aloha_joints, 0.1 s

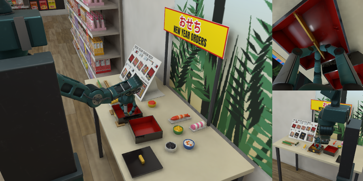R joints 73 43 48 40 -96 82, 297 -471 38, 1 -2 -100, -89 -46 0, 9, tips 0 -11 152, 14 8 152, -10 6 151. Torso joints 740. Base. Camera -715 -76 810, 79 -36 -49, -42 -91 -2
[1.276, 0.748, 0.845, 0.696, -1.681, 1.431, 0.06, 0.000, -0.011, 0.152, 0.014, 0.008, 0.152, -0.010, 0.006, 0.151, 0.740, 0.000, 0.000, 0.000]

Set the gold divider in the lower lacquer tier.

[1.276, 0.747, 0.847, 0.696, -1.682, 1.432, 0.17, 0.000, -0.021, 0.152, 0.019, 0.011, 0.152, -0.016, 0.010, 0.152, 0.740, 0.000, 0.000, 0.000]
